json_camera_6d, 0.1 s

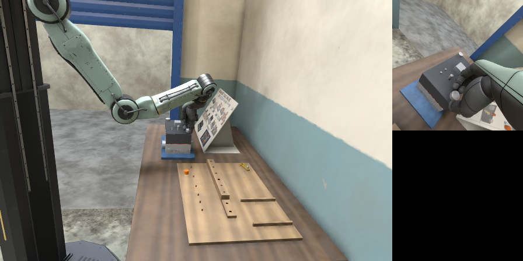R -35 -11 1268, -5 94 33, -38 -32 87, 30, tips 19 31 149, 31 81 150, 8 81 150, -13 48 79. Base. Camera 1343, 7 -94 -32
{"arm": {"position": [-0.035, -0.011, 1.268], "rotation": [-0.925, 0.079, -0.373, -0.378, -0.321, 0.869], "gripper": 0.030, "thumb": [0.019, 0.031, 0.149], "index": [0.031, 0.081, 0.150], "middle": [0.008, 0.081, 0.150], "ring": [-0.013, 0.048, 0.079]}, "base": [0.000, 0.000, 0.000]}

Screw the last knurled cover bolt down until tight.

{"arm": {"position": [-0.036, -0.011, 1.268], "rotation": [-0.917, 0.076, -0.392, -0.395, -0.320, 0.861], "gripper": 0.030, "thumb": [0.020, 0.031, 0.149], "index": [0.031, 0.080, 0.150], "middle": [0.008, 0.081, 0.150], "ring": [-0.013, 0.048, 0.079]}, "base": [0.000, 0.000, 0.000]}
